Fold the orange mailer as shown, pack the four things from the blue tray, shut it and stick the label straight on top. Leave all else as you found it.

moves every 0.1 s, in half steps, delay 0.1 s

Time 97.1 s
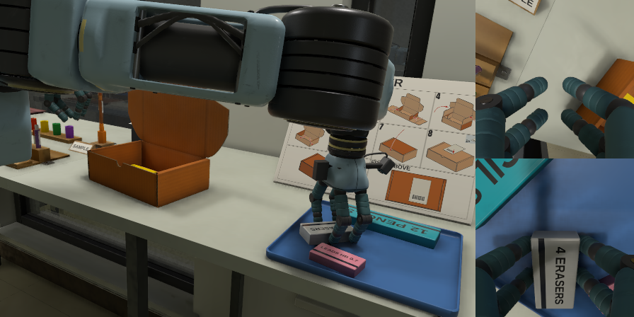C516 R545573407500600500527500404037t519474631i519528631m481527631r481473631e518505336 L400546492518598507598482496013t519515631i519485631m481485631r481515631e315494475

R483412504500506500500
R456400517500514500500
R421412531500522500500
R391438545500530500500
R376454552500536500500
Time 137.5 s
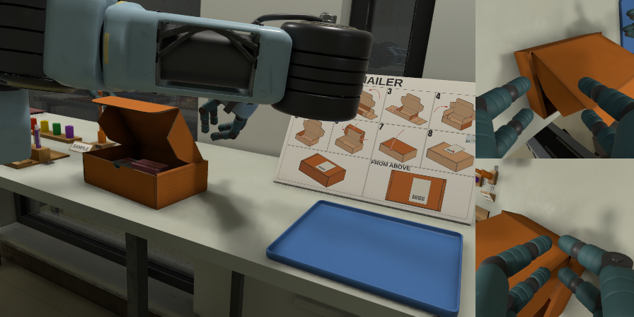C516 R490545464458573553580558484004t519490631i519511631m481511631r481488631e519506358 L424528489550582472563443447044t519530631i519470631m481470631r481533631e324486479

R452546600490528498500e481500604 L512436487486412544500e536428493
R431552592489520502500e473506609 L525452473487410543500e553426494
R423554583487518503500 L538468462489410542500e570422492
R423564561489514502500 L550482451490408540500e590418488
R431570536490512501500 L556490446490408538500e605420480
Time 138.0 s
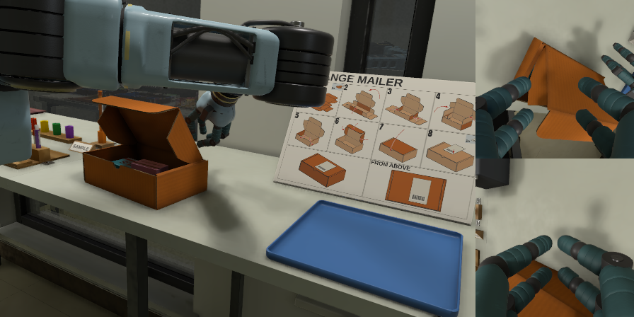C516 R479555482465578553576556467004t519490631i519510631m481511631r481489631e516507376 L428520486535593491593464499044t519530631i519470631m481470631r481530631e332474478

R452556515 L559492443492406536500
L561492442492406536500
L564494442493408538500
L567498439492414536500
L575508434494434527500
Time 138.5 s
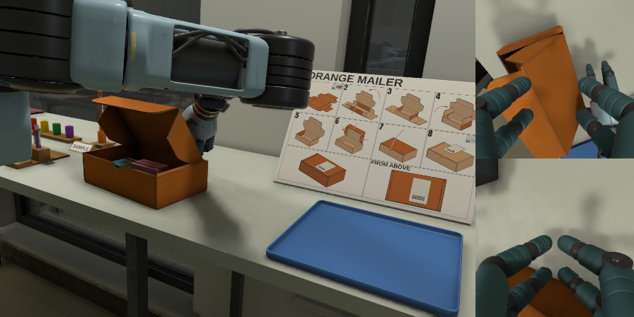C516 R472563485467579551574555462004t519490631i519510631m481511631r481489631e512509384 L442518473507600501574494567044t519530631i519470631m481470631r481530631e362457470

L578518435498458515500
L557518450500480506500
hold
hold
hold
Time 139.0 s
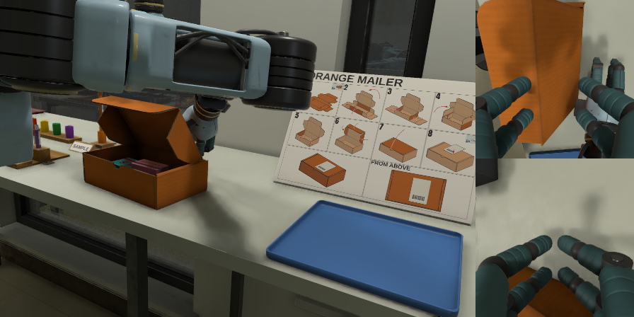C516 R472563485467579552574556462004t519490631i519510631m481511631r481489631e512509384 L453521464499600501560500580044t519530631i519470631m481470631r481530631e377457465

hold
hold
hold
R491500487 L493512485500498500500e500496497
R483500478500498500500 L485524471e495494497
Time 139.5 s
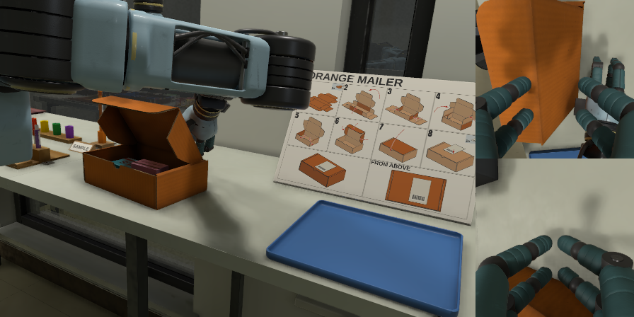C516 R472563485467579551574555462004t519490631i519510631m481511631r481489631e512509384 L453521464500600500560500580044t519530631i519470631m481470631r481530631e377456465

R478498469500496500500 L479534460500496500500e493492498
R477498467500494500500 L477538459500494500500e492494499
R485498476 L480542465502496499500
R491500487 L481546472503498497500
L482548476505500496500
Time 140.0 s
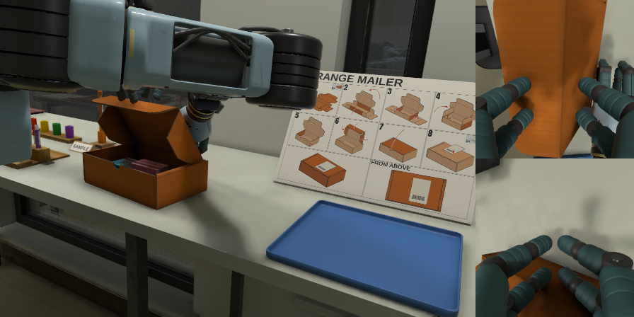C516 R469563480466579551575555464004t519490631i519510631m481511631r481489631e514508381 L449530456500600501558499582044t519530631i519470631m481469631r481530631e375455464

L482550479506500495500
L483552478508500493500m500501500
L486552481511500491500
L488554484518500487500
Rm500499500 L491552489525500483500
